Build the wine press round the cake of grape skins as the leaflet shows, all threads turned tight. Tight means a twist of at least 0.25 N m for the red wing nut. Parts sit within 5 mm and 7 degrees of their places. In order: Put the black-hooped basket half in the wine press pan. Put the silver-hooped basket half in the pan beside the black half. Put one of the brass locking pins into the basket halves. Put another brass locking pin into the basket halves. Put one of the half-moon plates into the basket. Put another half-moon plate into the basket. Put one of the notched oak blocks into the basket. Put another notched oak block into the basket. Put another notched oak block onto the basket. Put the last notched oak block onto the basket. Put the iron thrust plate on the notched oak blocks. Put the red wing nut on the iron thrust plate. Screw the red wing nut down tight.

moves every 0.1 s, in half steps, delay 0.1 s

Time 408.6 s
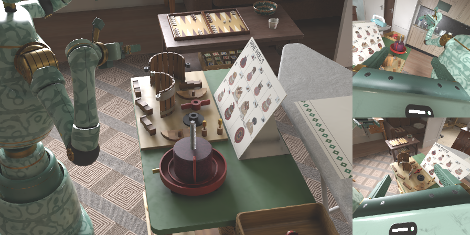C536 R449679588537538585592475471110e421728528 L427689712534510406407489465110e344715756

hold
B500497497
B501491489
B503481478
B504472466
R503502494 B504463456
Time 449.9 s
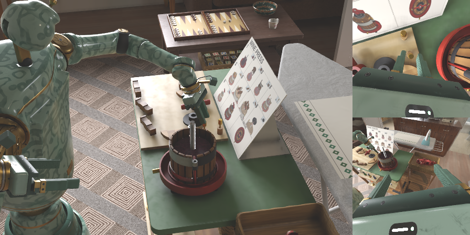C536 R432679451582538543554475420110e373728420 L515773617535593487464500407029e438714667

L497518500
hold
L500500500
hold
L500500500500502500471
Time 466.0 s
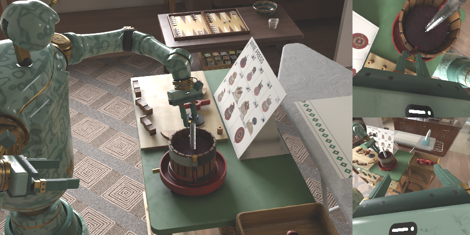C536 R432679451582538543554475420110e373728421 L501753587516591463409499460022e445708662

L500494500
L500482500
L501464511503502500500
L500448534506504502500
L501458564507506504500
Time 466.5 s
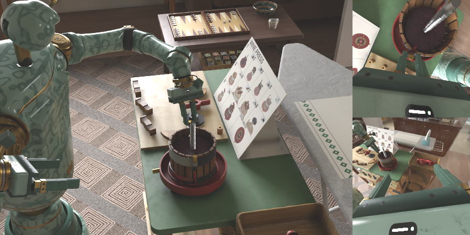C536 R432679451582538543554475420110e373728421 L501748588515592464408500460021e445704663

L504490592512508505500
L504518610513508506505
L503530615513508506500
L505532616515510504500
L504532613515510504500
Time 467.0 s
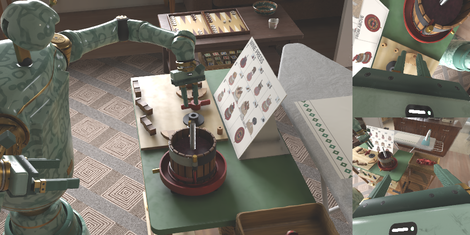C536 R432679451582538543554475420110e373728421 L502749614509596473406499467026e437700671

L505534616515510504500
L505534616515508504500
L504534613516508503500
L504532613516510503500
L504532613516510503500
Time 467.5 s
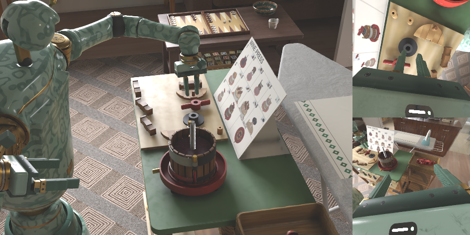C536 R432679451582538543554475420110e373728421 L504758644503599485403499475026e432699675

L506534614516508503500
L506536614514508502500
L507536613514510502500
L505540593514508502500
L504544558510504501500
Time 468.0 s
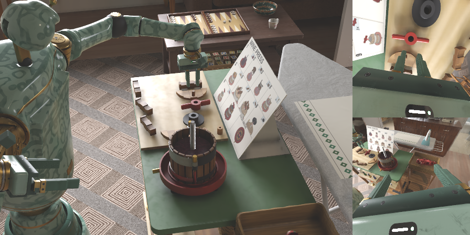C536 R432679451582538543554475420110e373728421 L505767674500600497401499484026e434701673

L501536527506502500500
L502518510
hold
hold
hold
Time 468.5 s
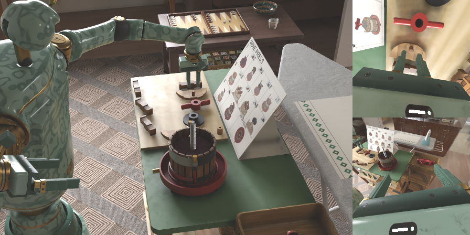C536 R432679451582538543554475420110e373728421 L505773680499600500401499485026e435702672

hold
L498516499
L498532499
L500544500
L500542500
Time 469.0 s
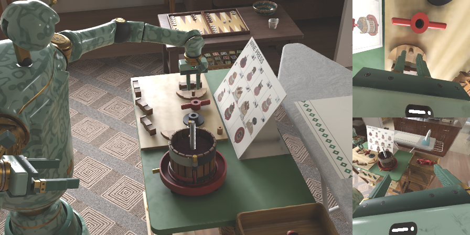C536 R432679451582538543554475420110e373728421 L505779680499600500401499485026e436705671

L500532500
L500518500
hold
hold
hold
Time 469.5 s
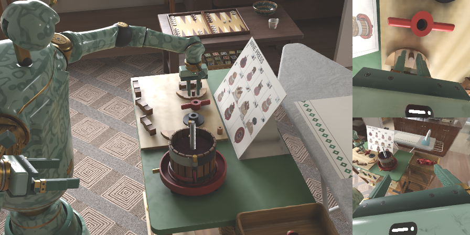C536 R432679451582538543554475420110e373728421 L505784680499600500401499485026e437707670

L499500502500500500473
hold
hold
hold
L498492499
L498482499
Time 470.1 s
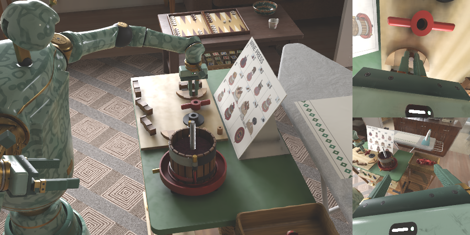C536 R432679451582538543554475420110e373728421 L505784680499600500401499485013e437707670

L499466502
L500450500
L500452500
L498474499
hold
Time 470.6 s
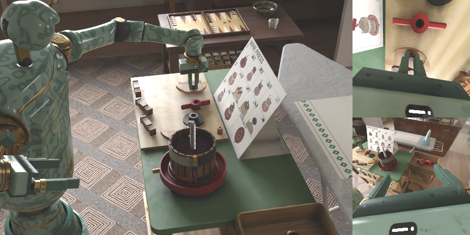C536 R432679451582538543554475420110e373728421 L505775680500600500401500485013e435703672

hold
L500498500
L500486497500496500500
L501466493500488500500
L503450469500480500500
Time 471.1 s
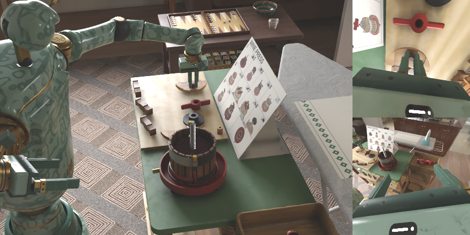C536 R432679451582538543554475420110e373728421 L505773679499600500401499483013e435702673

L510446432500470500500
L516450404500464500500
L519458393500464500500
L519462390499464502500
L517464392499462502500
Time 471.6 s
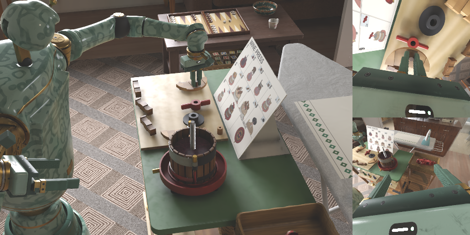C536 R432679451582538543554475420110e373728421 L509760659500600501410500456013e439699670

L517464389500462500500
L517464389500462500500
L517466392499462502500
L519464390499462502500
L519464390500464500500
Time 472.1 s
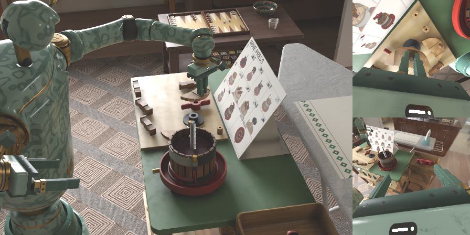C536 R432679451582538543554475420110e373728421 L514751630499600500431500428013e450697659

L517464389500464500500
L517466392500462500500
L519464390500462500500
L519464390500464500500
L519464390500464500500e538492412
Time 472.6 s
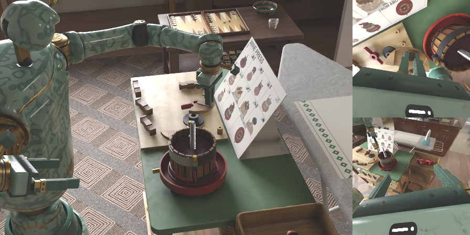C536 R432679451582538543554475420110e373728421 L519742601499600500459500409013e462694641

L519464390500462500500
L516468391500462500500
L506482396500464497500e519480415
L490510406500464497500
L477534434501470498500
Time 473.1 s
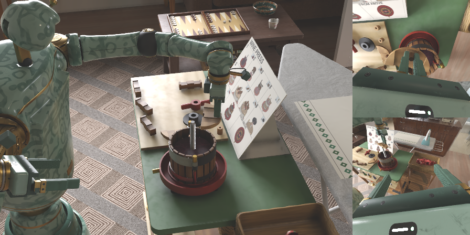C536 R432679450582538543554475420110e373728420 L522736572499600501492501400013e468691618

L472546468500480500500
L475540492497490500500
L487520503497496500500
hold
hold
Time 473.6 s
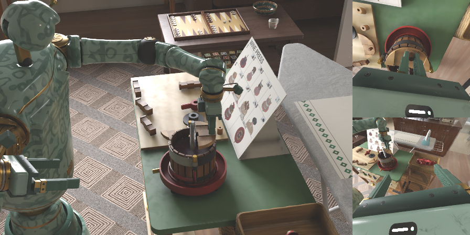C536 R432679451582538543554475420110e373728420 L517744566500600500506500400013e468697618

hold
L492506501501500498500
L484512500
L487514500
L494512500
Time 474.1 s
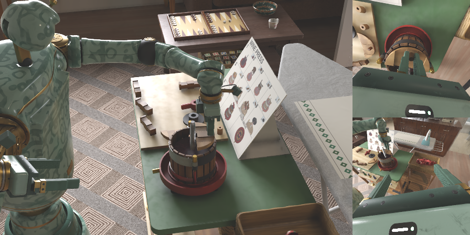C536 R432679451582538543554475420110e373728420 L515746566500600500506500400013e467699620

L499516502
L500522500
L500526500e498506499
L500528500e499508502
L499526502500498500500
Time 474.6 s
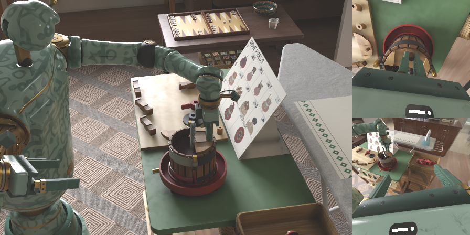C536 R432679451582538543554475420110e373728421 L515751566500600501506501400013e467701620

L499522502
L500512500
L497506500
L497502500
hold
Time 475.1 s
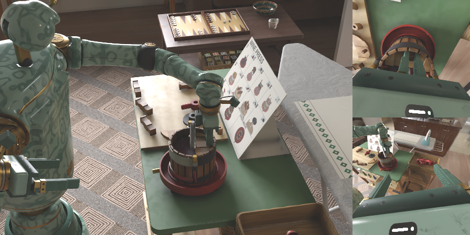C536 R432679451582538543554475420110e373728420 L515756566500600501507501400013e467703620

hold
L500500500501500498510
L500500500501500498507
hold
L500500500498500499500
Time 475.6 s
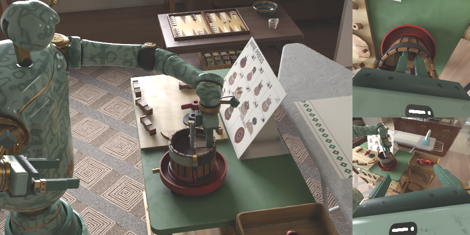C536 R432679451582538543554475420110e373728420 L515756566500600501507501400020e467703619

L500492500
L499476502500500500500
L496456505501494498500
L495440509501482496500
L489442522501470493500
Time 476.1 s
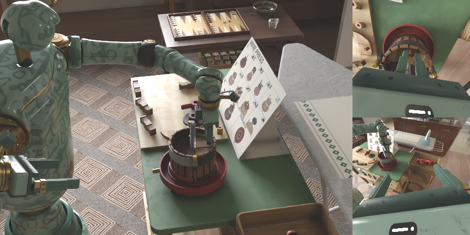C536 R432679450582538543554475420110e373728420 L515748567501600501512501401020e467699621

L479458540501464493500
L473478553504462493507
L470492561504460493500e482494566
L469504562504460493500
L467512561504460495500
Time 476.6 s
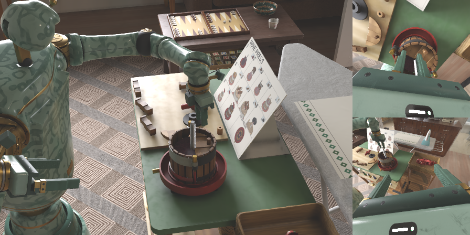C536 R432679451582538543554475420110e373728420 L509742580508600504545500411027e463697637

L468516560504460495500
L470516561505462494500e475498552
L470516561507462495500e473494551
L467516561507460495500
L467518561507460495500
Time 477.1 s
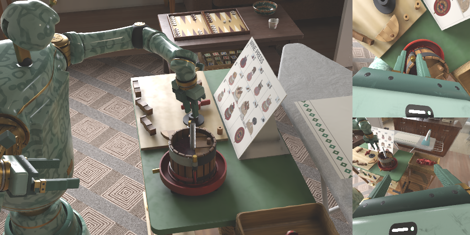C536 R432679451582538543554475420110e373728421 L500747596511599512574500433027e456698651

L468518560507462495500e472494542
L471524557508462496500
L472532552508462496500
L476544545508462499500e483510517
L482554534508462499500e491508508
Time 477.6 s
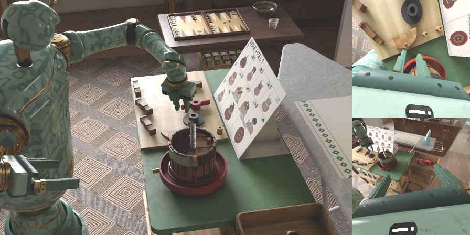C536 R432679451582538543554475420110e373728420 L493755610509597523593501462027e450699659

L488560521507460498500e501510496
L492564509508460499500e510518485
L496562505508466499500e514518480
L499558502506476500500e511518483
L499542502503486500500
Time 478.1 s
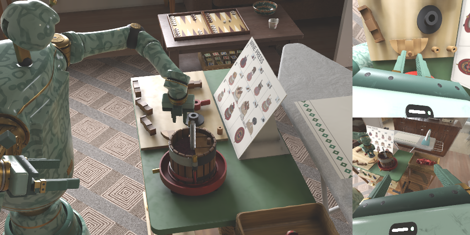C536 R432679451582538543554475420110e373728420 L491771613501595531600501493027e452703656

hold
hold
L498498499
hold
hold
L500516500500500497500
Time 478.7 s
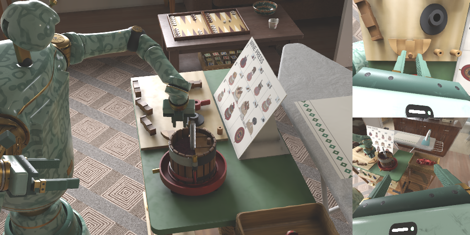C536 R432679451582538543554475420110e373728420 L491773613500595531600501495027e452705655

L500532500
L500542500
L500542500e501516493
L499532502e502506494
L499518502e501500496
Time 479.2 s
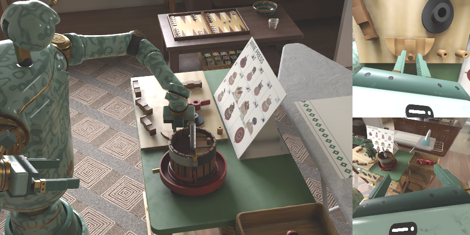C536 R432679451582538543554475420110e373728420 L491782613501595531600500495027e452709654

L498506499e501498498
hold
L500500500
hold
L499500502500500500473
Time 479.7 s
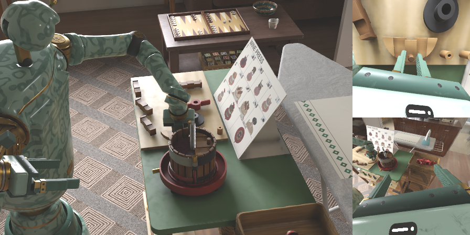C536 R432679451582538543554475420110e373728420 L491784613501595531600500495027e452708654

hold
hold
hold
L500496500
L500486500
L498474499
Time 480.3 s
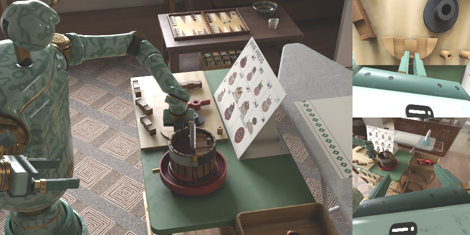C536 R432679451582538543554475420110e373728420 L491783613501595531600500495012e452708654

L498458499
L500448500
L499462502
hold
L500498500
